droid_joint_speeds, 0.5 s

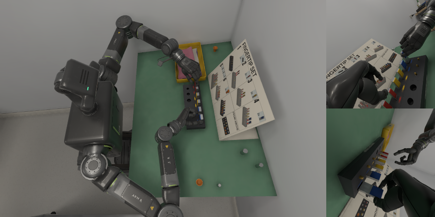R joints 83 40 -87 132 9 -59 1, 499 -19 95, 92 -6 -38, 7 100 2, 12, tips 16 28 125, 16 66 125, 7 45 62, -10 42 56, -22 41 51. L joints 120 70 -112 116 112 -24 -18, 505 178 129, 28 -35 -90, -56 70 -44, 14, tips 15 -26 124, 15 -68 126, 6 -43 74, -10 -40 66, -21 -39 60. Torso joints 202. Base. Camera 394 -324 846, -9 46 -89, 99 -9 -14

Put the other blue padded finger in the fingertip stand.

[-0.02, 0.00, -0.01, -0.01, -0.03, 0.01, 0.00, 1.00, 0.000, 0.000, 0.000, 0.000, 0.000, 0.000, 0.000, 0.000, 0.000, 0.000, 0.000, 0.000, 0.000, 0.000, 0.000, 0.00, 0.00, 0.00, 0.00, 0.00, 0.00, 0.00, 0.85, 0.000, 0.000, 0.000, 0.000, 0.000, 0.000, 0.000, 0.000, 0.000, 0.000, 0.000, 0.000, 0.000, 0.000, 0.000, 0.000, 0.000, 0.000, 0.000]
